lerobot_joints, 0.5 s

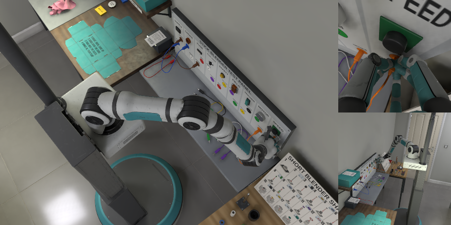R joints 53 74 76 -86 -39 166, 603 -463 211, 76 3 -64, -33 -83 -44, 6, tips 0 -9 142, 7 -2 141, 5 8 142, -4 14 144, -11 -9 144. Torso joints 956. Base. Camera -69 -649 1692, 25 38 -89, 75 -66 -7
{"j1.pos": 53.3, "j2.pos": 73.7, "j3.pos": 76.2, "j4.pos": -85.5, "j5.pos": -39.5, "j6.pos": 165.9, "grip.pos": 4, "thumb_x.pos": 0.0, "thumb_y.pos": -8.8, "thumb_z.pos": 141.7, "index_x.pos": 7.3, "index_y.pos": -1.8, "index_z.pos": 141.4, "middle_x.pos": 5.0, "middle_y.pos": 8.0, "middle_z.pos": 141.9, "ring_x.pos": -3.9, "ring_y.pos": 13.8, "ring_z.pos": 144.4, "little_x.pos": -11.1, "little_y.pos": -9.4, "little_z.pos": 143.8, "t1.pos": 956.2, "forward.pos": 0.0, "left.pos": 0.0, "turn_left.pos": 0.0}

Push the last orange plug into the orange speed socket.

{"j1.pos": 55.1, "j2.pos": 71.1, "j3.pos": 80.5, "j4.pos": -84.4, "j5.pos": -41.2, "j6.pos": 162.9, "grip.pos": 24, "thumb_x.pos": 0.0, "thumb_y.pos": -28.4, "thumb_z.pos": 145.9, "index_x.pos": 26.4, "index_y.pos": -8.8, "index_z.pos": 146.0, "middle_x.pos": 16.7, "middle_y.pos": 22.8, "middle_z.pos": 146.0, "ring_x.pos": -16.3, "ring_y.pos": 24.6, "ring_z.pos": 146.5, "little_x.pos": -27.4, "little_y.pos": -11.2, "little_z.pos": 146.8, "t1.pos": 956.2, "forward.pos": -0.1, "left.pos": 0.0, "turn_left.pos": 0.0}
